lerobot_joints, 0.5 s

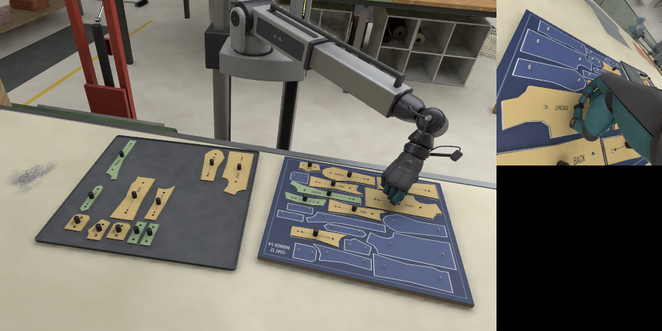R joints -44 85 301 -35 -79 86, 709 490 20, -2 3 -100, 80 -59 -3, 0, tips 17 35 104, 19 59 104, 7 32 73, -8 29 66, -17 30 58. Torso joints 599. Base. Camera 1451 154 685, -78 -8 -62, -14 99 4
{"j1.pos": -43.5, "j2.pos": 84.5, "j3.pos": 301.2, "j4.pos": -35.1, "j5.pos": -79.0, "j6.pos": 85.5, "grip.pos": 0, "thumb_x.pos": 17.3, "thumb_y.pos": 34.9, "thumb_z.pos": 104.2, "index_x.pos": 18.7, "index_y.pos": 59.1, "index_z.pos": 104.1, "middle_x.pos": 6.9, "middle_y.pos": 32.3, "middle_z.pos": 73.4, "ring_x.pos": -7.7, "ring_y.pos": 28.6, "ring_z.pos": 66.3, "little_x.pos": -16.9, "little_y.pos": 30.5, "little_z.pos": 58.3, "t1.pos": 598.8, "forward.pos": 0.0, "left.pos": 0.0, "turn_left.pos": 0.0}

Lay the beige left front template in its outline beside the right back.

{"j1.pos": -43.4, "j2.pos": 85.2, "j3.pos": 298.7, "j4.pos": -35.0, "j5.pos": -79.5, "j6.pos": 85.1, "grip.pos": 4, "thumb_x.pos": 17.4, "thumb_y.pos": 28.9, "thumb_z.pos": 104.8, "index_x.pos": 17.2, "index_y.pos": 65.8, "index_z.pos": 105.3, "middle_x.pos": 6.9, "middle_y.pos": 32.8, "middle_z.pos": 74.8, "ring_x.pos": -7.8, "ring_y.pos": 28.6, "ring_z.pos": 67.9, "little_x.pos": -16.3, "little_y.pos": 30.5, "little_z.pos": 59.0, "t1.pos": 598.8, "forward.pos": 0.0, "left.pos": 0.0, "turn_left.pos": 0.0}
